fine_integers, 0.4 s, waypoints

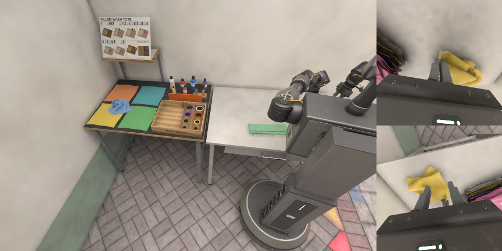R 683 -176 902, 0 17 -98, -97 -23 -4, 43. L 653 -30 830, 5 -18 -98, 99 -12 7, 4. Base. Camera -699 402 1855, 60 29 -74, 37 -93 -6
68349,-17595,90199,-23594,18577,1684,4287,65272,-3018,83014,22231,19669,-1192,416,0,0,0

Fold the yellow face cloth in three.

68176,-17182,90286,-23597,18579,1679,4287,64499,-843,87823,21678,20274,-1134,241,-5,0,1
